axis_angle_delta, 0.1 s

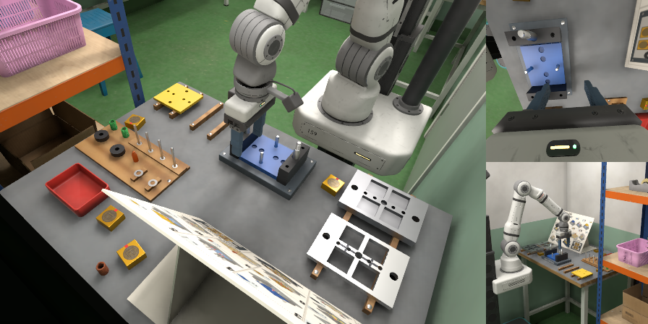R 449 -93 102, 0 0 -100, 100 1 0, 68. Camera 850 153 545, -57 -36 -74, -58 81 6

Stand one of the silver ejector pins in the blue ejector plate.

position: 4.3 -3.3 1.0; rotation: -0.97 0.12 -0.20 0.1; gripper: 2.8
